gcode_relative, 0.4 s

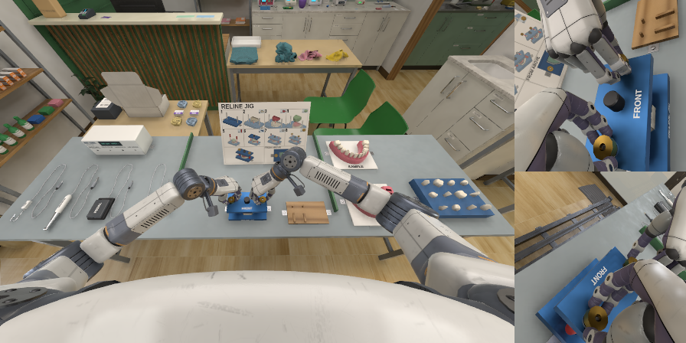R 430 -22 94, -1 -2 -100, -27 96 -1, 19, tips 15 30 124, 24 64 125, 6 64 125, -10 40 60, -21 40 55. L 428 104 95, 0 1 -100, -58 82 1, 20, tips 15 -29 124, 24 -64 126, 6 -64 124, -10 -40 61, -21 -40 55. Base. Head 0 54. Camera 123 1 712, 58 0 -81, 0 -100 0

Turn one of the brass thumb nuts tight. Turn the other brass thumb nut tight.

T1 G91 G1 X-0.5 Y0.6 Z-0.3 A0.2 B-0.6 C-46.5 S4.2
T1 M100 (ring) 0.1 0.9 -2.7
T1 M100 (little) -0.2 1.4 -2.6
T2 G91 G1 X0.2 Y0.7 Z-0.2 A0.0 B0.3 C-46.5 S4.5
T2 M100 (ring) 0.2 -0.9 -3.5
T2 M100 (little) -0.7 0.4 -2.1
